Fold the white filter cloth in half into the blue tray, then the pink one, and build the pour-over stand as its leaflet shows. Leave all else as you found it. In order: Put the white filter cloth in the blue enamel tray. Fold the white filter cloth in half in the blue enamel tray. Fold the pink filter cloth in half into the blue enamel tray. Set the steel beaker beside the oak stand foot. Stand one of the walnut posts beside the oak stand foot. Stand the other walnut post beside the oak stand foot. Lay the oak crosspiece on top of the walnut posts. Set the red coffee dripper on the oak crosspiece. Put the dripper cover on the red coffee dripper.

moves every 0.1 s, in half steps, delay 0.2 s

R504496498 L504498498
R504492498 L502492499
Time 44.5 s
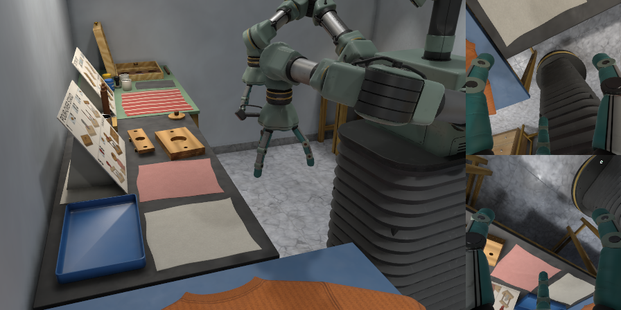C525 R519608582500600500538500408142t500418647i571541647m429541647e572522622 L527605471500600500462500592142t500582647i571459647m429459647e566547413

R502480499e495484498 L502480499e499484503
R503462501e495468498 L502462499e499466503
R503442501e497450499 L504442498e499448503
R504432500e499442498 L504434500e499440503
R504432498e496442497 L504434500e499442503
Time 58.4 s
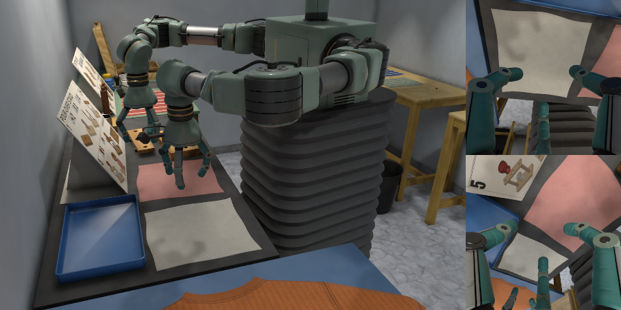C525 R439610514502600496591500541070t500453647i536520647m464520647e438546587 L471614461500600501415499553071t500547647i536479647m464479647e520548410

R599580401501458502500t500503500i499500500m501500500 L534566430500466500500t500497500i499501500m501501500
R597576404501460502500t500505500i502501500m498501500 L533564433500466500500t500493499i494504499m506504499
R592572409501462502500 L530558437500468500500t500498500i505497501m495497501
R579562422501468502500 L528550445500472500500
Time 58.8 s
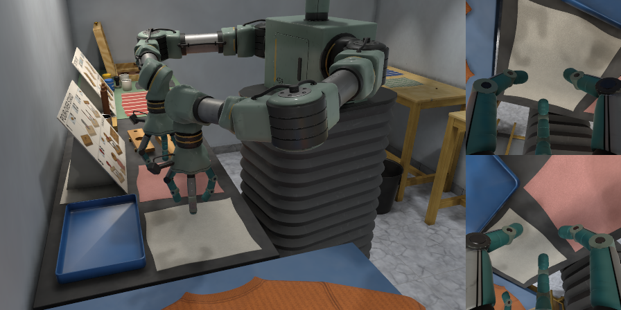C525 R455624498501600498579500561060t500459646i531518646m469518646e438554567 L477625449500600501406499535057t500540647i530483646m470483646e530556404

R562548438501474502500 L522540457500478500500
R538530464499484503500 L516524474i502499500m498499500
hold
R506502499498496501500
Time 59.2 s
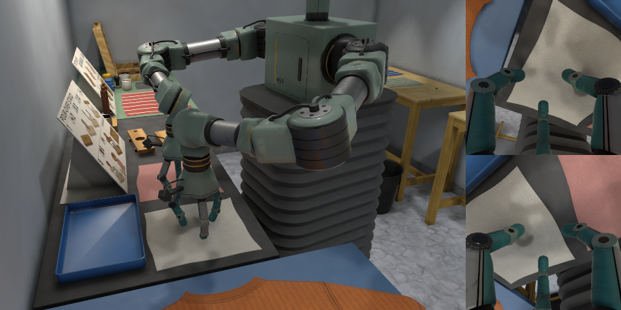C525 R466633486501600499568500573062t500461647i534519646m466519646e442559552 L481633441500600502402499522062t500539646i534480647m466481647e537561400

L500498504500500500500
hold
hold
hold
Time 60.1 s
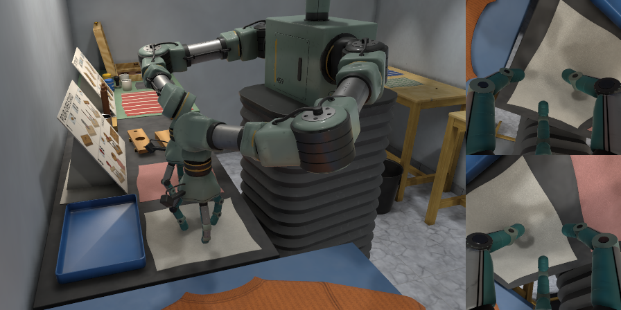C525 R466634486500600498567501574062t500461647i534519646m466519646e442560551 L481633441500600502402499521062t500539646i534480647m466480647e537561400

hold
hold
R502522504 L501522502
R502546504500502500500 L500548500
R505564504 L502566499
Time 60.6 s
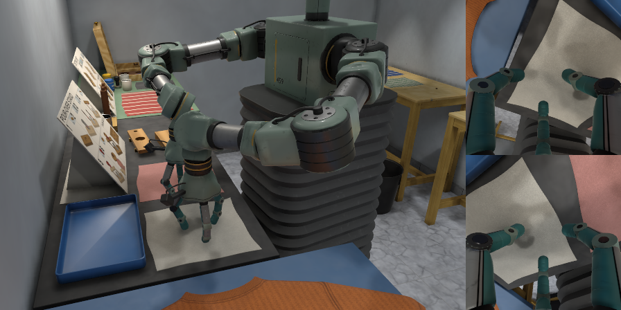C525 R466634486500600498567501574062t500461647i534519646m466519646e442560552 L481634441499600502402499521062t500539646i534480647m466480647e537561400

R504562503499502498500 L500562500
R503552501 L503552501
R502540504 L501540502
R502524504 L501526502
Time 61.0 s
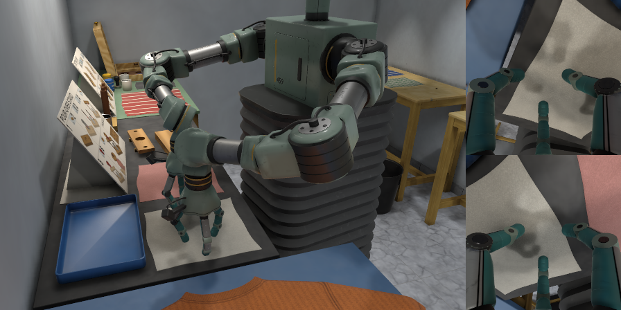C525 R466644486501600498568500574062t500461647i534519646m466519646e444567551 L481644441500600502402499521062t500539646i534480647m466480647e537567401

R502512504 L501512502
R501502502
hold
hold
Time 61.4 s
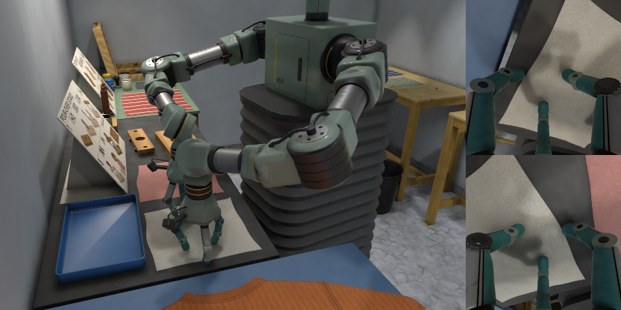C525 R466648486501600498568501573062t500461647i534519646m466519646e444570552 L481648441500600502402499521062t500539646i534480647m466480647e537570402

hold
R501498502
L501498502
R501500502 L501500502
hold
R501502502 L502502504
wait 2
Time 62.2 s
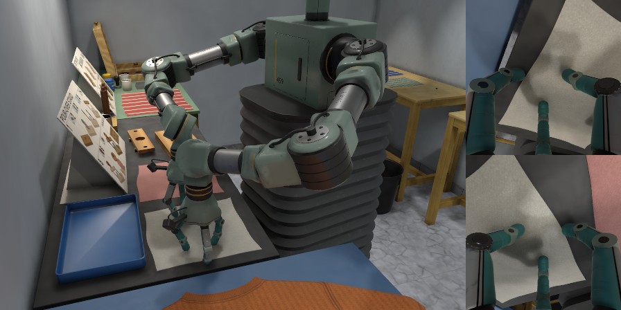C525 R466648486501600498568501573062t500461647i534519646m466519646e444570551 L481648441500600502402499521062t500539646i534480646m466480647e537570402

Rt500504500i497498500m503498500 L500500504t500496500i497502500m504502500
R503500501t500505500i496498500m504498500 Lt500495500i496502500
R504500498t500505500m504498500 L499500507t500495500m504502500
Rt500505500m504498500 Lt500495500m504503500
R503500496t500505500m504498500 L499500507t500495500i496502500m504503500
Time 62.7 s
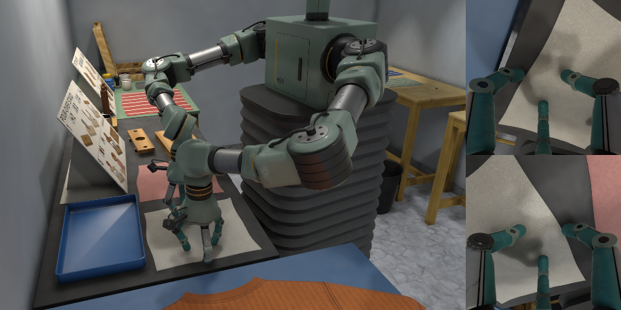C525 R466648486501600498568501573057t500465647i533519646m469518646e444570551 L481648441500600501402499521058t500535646i534481646m468482647e537570402

R503500496t500505500m504498500 L499500507t500495500i496502500m504503500
R503500496t500505500i500501500m504498500 L499500507t500495500i500499500m505503500
R503500496t500505500m504498500 L499500507t500495500i501499500m505503500
R503500496t500505500m504498500 L499500507t500495500m505503500
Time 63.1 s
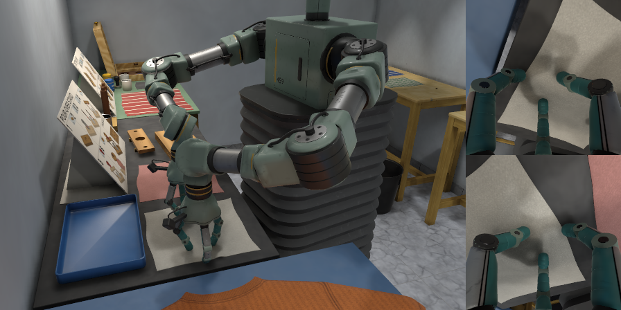C525 R467648486501600499568500573049t500471647i533519646m473515646e445570550 L481648441500600501402499521050t500529646i532482647m472483647e536570402

R503500496t500505500m504498500 L499500507t500495500m505504499
R503500496t500505500i500500501m504498500 Lt500495500m505505499
R503500496t500505500m504498500 L498502505t500495500
R503500496t500505500i500499500m504497500 L499500507t500496500i500501500m504503500
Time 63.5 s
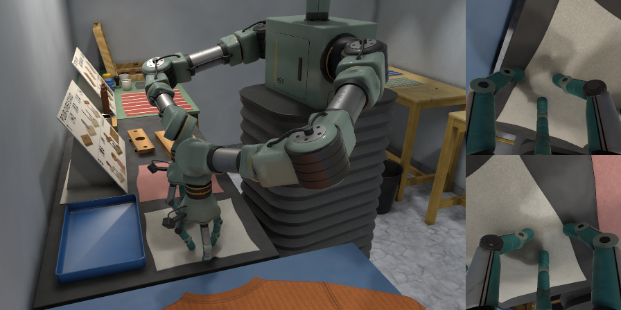C525 R467648485501600499568501573044t500477647i535521646m478513646e445570550 L480648442500600502402499521044t500522646i534480647m476485647e536570403

R504502498t500505500i500499500m504497500 Lt500495500i500501500m504503500
R503502496t500505500i499499500m504497500 L499500507t500496500i500501500m504503500
Rt500505500i499500500m504498500 L499500507t500495500m504503500
Rt500505500i499500500m504498500 Lt500495500m504503500
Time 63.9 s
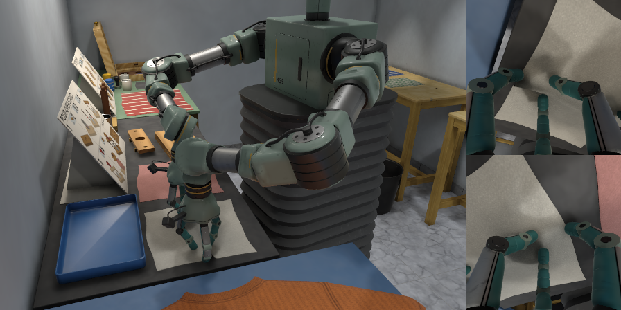C525 R467648484501600499568500573038t500483647i538522647m483510646e445570549 L480648443500600501402499521038t500516646i535479647m480488647e536570403

Rt500505500i500499500m504498500 Lt500495500m504504500
R503502501t500506500i500499500m504498500 Lt500495500m504505500
Rt500506499m504497500 Lt500494500m505505499
Rt500501499m504497500 Lt500494499i501500500m505505499
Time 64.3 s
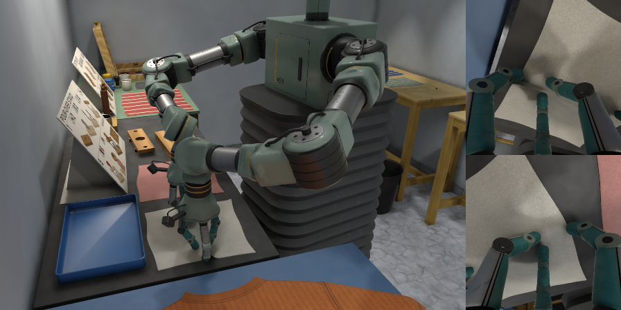C525 R467648484501600498568501573032t500488647i538523647m487508647e445570549 L480648443500600502402499522032t500512647i535480647m483488647e535570403

Rm504497500 Lt500497499m505504499
Rm505498500 Lt500500499m505503500
Rm505498500 Lm505503500
Rm506498499 Li500499500m505503500
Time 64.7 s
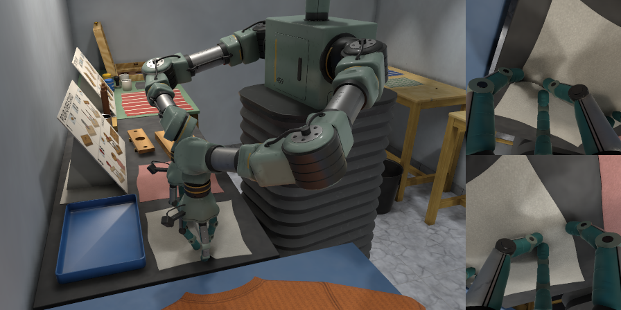C525 R467648483501600498568501573027t500490647i539521646m491505647e445570549 L480648443499600502402499522025t500507647i535480646m488493647e535570403

Rm506497499 Lm504501499
Rm506497499 Lt500495498i493503499m507503496
Rt500504498i494497499m507497496 Lt500491495i487507497m513506492
Rt500509496i488493498m512494492 Lt500488493i484509495m516508489
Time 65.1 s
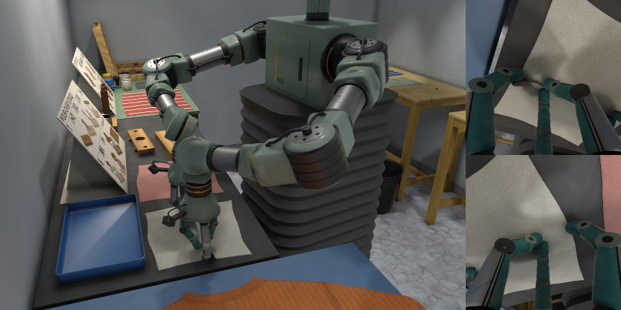C525 R468648483501600498568501574025t500489647i539522647m494503648e445570549 L480648444500600502402499522024t500509647i535480646m490495647e535570403

Rt500502500i498499500m502499499 Lt500488494m516509490
Rt500503501i497499501m500499500 Li494504498
Rt500503501i497499501m499499500 Lm516511490
Rt500505500m500499500 Lt500490495i497501500
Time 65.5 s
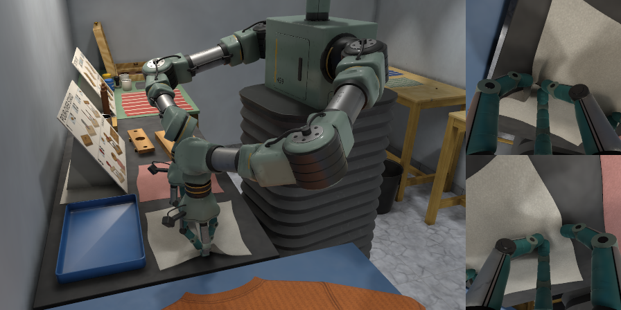C525 R467648483501600498568501574018t500491646i532518646m496503647e445570549 L480648444500600502402499522010t500504645i520488642m492493646e535570403

Rt500506499i496498500 Lm517512490
Rt500507499i496498500 Lt500490495i497501500
Ri496498500 Lt500489495
Rt500502498i496497500 Li497501499m517513489
